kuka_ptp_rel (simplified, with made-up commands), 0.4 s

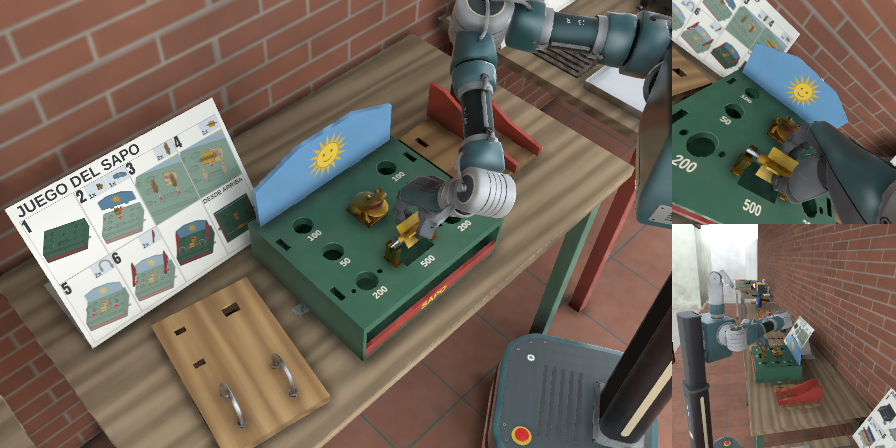R joints 96 -1 -107 106 65 -106 140, 446 102 162, 8 -6 -100, 82 -56 10, 12, tips 15 32 124, 24 60 125, 6 58 125, -10 43 56, -22 42 51. Torso joints 681. Base. Camera 348 924 1152, 18 -61 -77, -96 -27 -1

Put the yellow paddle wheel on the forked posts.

PTP_REL {A1 -0.84, A2 -0.20, A3 -0.72, A4 -0.31, A5 -0.81, A6 0.38, A7 0.34}
GRIP(0.0)
